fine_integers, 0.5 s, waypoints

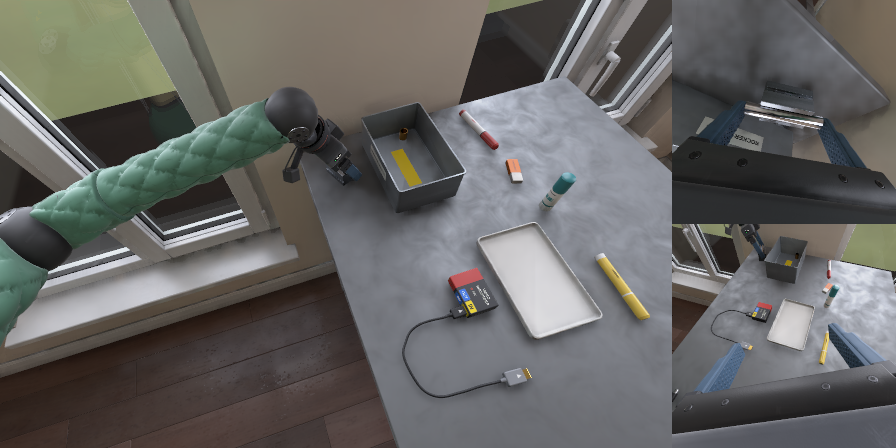R 609 -519 245, 53 62 -58, 83 -51 22, 110. L 913 21 42, 38 -24 -89, 53 85 0, 94. Camera 441 -154 604, 48 21 -85, 30 -95 -6
60929,-51923,24524,-21697,-13861,-12793,11000,91324,2082,4204,7463,25813,-1741,9450

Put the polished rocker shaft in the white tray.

60942,-51913,24518,-21695,-13865,-12798,11000,90665,825,10204,7439,25775,-1751,8450
